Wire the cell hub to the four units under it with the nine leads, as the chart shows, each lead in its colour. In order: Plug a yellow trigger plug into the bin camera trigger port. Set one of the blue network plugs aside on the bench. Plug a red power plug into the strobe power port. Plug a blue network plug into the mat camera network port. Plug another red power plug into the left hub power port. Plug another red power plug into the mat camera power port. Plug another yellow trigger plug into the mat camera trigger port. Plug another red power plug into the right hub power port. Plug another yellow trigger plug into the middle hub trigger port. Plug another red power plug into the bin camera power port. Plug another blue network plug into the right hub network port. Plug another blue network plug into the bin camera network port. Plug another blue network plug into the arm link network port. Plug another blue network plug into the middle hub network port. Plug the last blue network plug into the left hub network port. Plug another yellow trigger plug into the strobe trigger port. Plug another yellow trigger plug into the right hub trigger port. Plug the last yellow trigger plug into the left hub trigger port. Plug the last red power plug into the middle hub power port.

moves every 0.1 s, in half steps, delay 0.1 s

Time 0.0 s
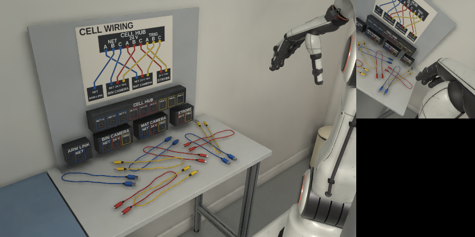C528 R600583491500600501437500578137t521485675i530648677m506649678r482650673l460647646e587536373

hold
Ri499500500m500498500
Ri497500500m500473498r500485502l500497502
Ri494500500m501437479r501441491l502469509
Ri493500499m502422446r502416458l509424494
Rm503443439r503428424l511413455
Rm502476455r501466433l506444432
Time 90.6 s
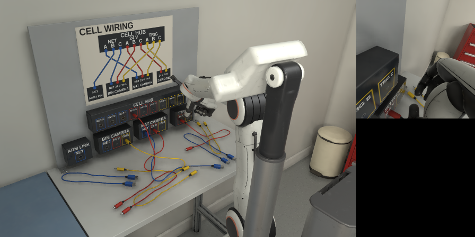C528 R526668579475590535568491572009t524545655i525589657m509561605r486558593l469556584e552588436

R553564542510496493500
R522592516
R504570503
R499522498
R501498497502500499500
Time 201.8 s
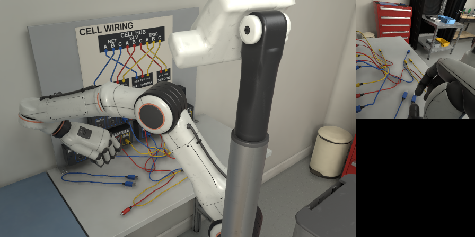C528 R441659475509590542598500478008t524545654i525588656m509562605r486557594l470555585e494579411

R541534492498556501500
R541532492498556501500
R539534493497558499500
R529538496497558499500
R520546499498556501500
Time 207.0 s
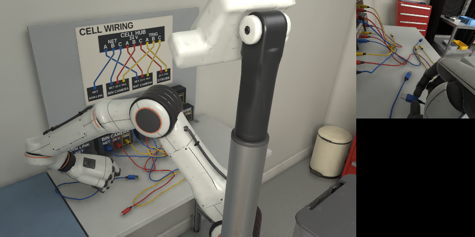C528 R434681475492591541598499521000t524551653i527582656m510564589r486561579l469559572e495578407

R459474543503444501500
R456476536503442501500
R457480535501446502500
R458496542501460502500
R462512544501478502500
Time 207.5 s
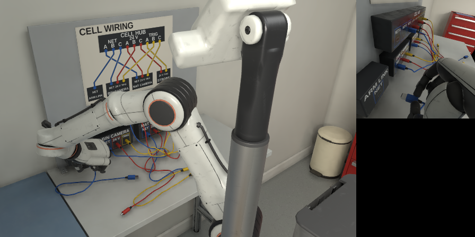C528 R422676484475591533578499563000t524551653i527582656m510564589r486561579l469559572e502574406

R470520538501490502500
R481516528
R492508515
Rt504521489i503479487
Rt504519491i503482489m500500499
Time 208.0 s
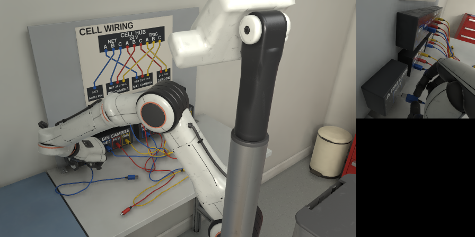C528 R416680491473591531573499568000t524551653i527582656m510564589r486561579l469559572e497577410

Rt504515493i502485492m500501498r499501498l500501498
Rt503510496i498489494
Rt502509496i492491495l500501499
Rt503509496m500500501l501500501
Ri501491495r500500501
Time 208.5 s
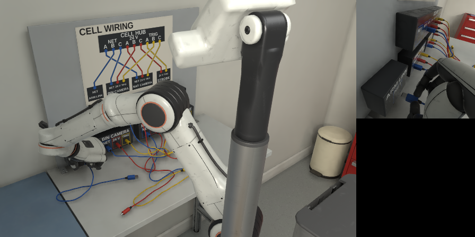C528 R416680491472591531573499568001t524551654i526582656m510565587r485562578l468560571e497577410

Rm500499501
hold
R503498501500502500500
R502498499498510501500
R500498500498516501500
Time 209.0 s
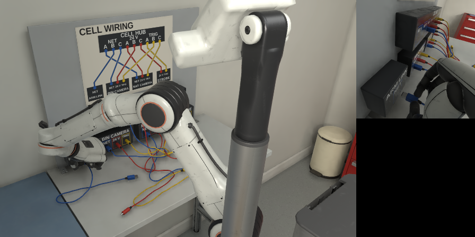C528 R416680491473591532575499566001t525551654i526582656m510564588r486562579l469560572e496578410

R500498500498518501500t502511495i502490495
R500500500498518501500t502514493i502488493
R500500500496518502500t503516492i503485492
R500500500496516502500t503519490i503483490
Rt503521489i504480489
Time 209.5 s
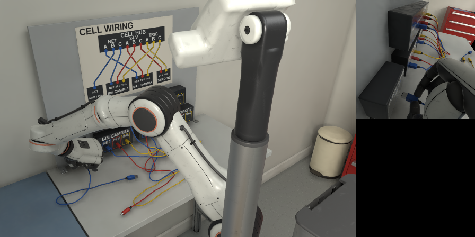C528 R415681492478592534585502552001t525551654i526582656m510564588r486562579l469560572e491582412

Rt504524487i505478487
Rt503521489i504481489
Rt503517491i503485491m500501498r500501498l500500499
R502496499503496501500t502512494i502489494
R503496501504486500500t502510495i502491495
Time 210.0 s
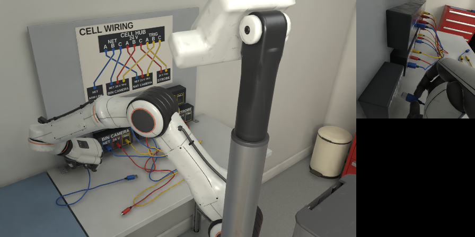C528 R415681492478591534585502552001t525551654i526582656m510565587r486562578l468560571e491582412

R503496501504478498500m500500501r500499500
R503496501504476498500t502511495i502490495l501500501
R503496501504478498500t502513493i502487493m500499502r500499501
Rt503516492i503485492
Rt503519490i504483490
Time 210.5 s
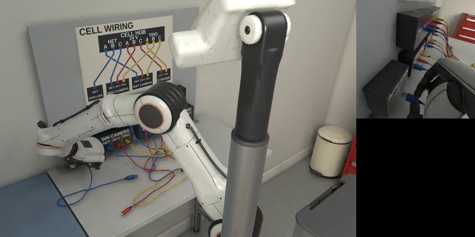C528 R415680492473591532574498567001t525551654i526582656m510564588r486561579l468560571e496578410

R504498498i504482490
Rt502514493i501486492m500501499r499501499
Rt502509496i496490494l500500499
Ri495491495l501500500
Rt503509496
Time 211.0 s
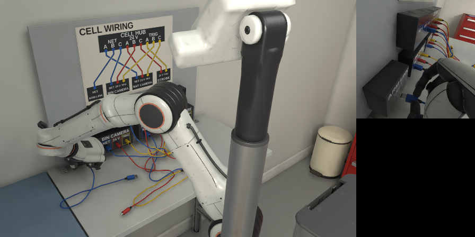C528 R415680492473591532574498567001t525551653i526582656m510565588r485562578l468560571e496578410

hold
Ri501491496m500499501r500500501
R502498499500504500500
R502498499498514501500
R502498499496522502500
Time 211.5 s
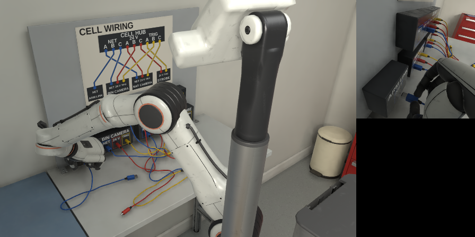C528 R415680492474591533576498565001t525551654i526582656m510564588r485562579l468560571e496578410

R502500499496524502500t502511495i502490495l501499501
R500500500498518501500t503514493i503487493
Rt503516492i503485492
hold
R504498500t502513494i501488494r500500499l500501500
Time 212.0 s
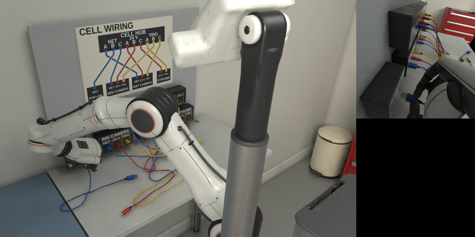C528 R415680492478591535585500553001t525551653i526582656m510564589r485562579l469559572e491582412

Rt502510496i501491496
hold
Rl501500500
R503496501502492499500i502491495
R503496501502482499500
R504496503504478498500
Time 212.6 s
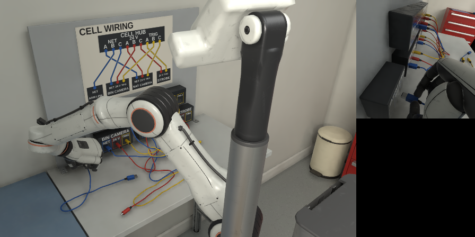C528 R415680492478591534583500555001t525551654i526582656m510564589r486562579l468560572e491582412

R505496502504480498500t502513494i502489494
R504498500502488499500t502515493i502486493
Rt503518491i503484491
Rt503517491
Rt502513494i502488494m500501499r500500499l500500499
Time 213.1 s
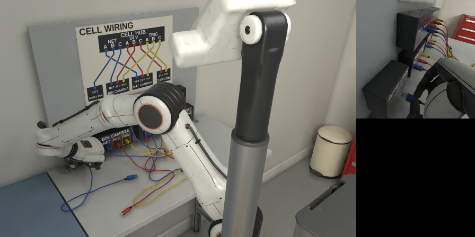C528 R415680492474591533575497566001t525551654i526582656m510564589r486562579l468560572e495579410

Rt502510495i501491495
R501496502l501500500
R499496503m500499501
R498498505
R496498506
